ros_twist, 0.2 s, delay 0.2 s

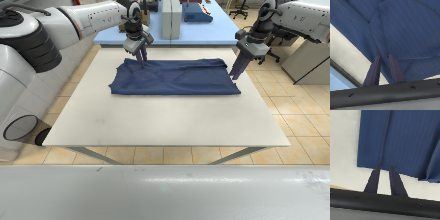R 602 -357 850, -4 -1 -100, 99 10 -4, 24. L 706 122 861, 33 0 -95, -79 54 -27, 24. Base. Head 0 57. Camera 140 0 1230, 55 0 -84, 0 -100 0

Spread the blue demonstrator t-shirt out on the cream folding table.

right_twist: {linear: {x: 0.008, y: -0.012, z: 0.085}, angular: {x: -0.01, y: -0.25, z: 0.33}}
right_gripper: {position: 0.026}
left_twist: {linear: {x: -0.045, y: 0.057, z: 0.082}, angular: {x: 0.01, y: -0.11, z: 0.00}}
left_gripper: {position: 0.024}
cmd_vel: {linear: {x: 0.000, y: 0.000}, angular: {z: 0.00}}
head: {pan: 0.00, tilt: 0.00}
